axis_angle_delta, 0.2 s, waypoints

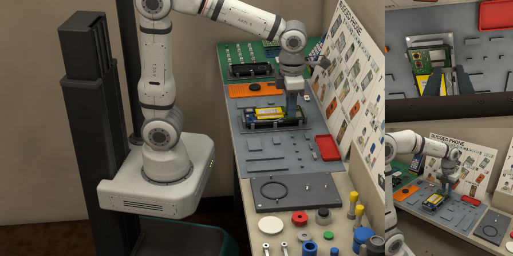R 430 46 62, 0 -1 -100, 31 -95 1, 25. Camera 583 -1363 930, -25 80 -55, 96 26 -6

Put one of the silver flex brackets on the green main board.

position: -1.6 2.1 -0.6; rotation: 0.82 0.58 -0.02 0.5; gripper: 1.9
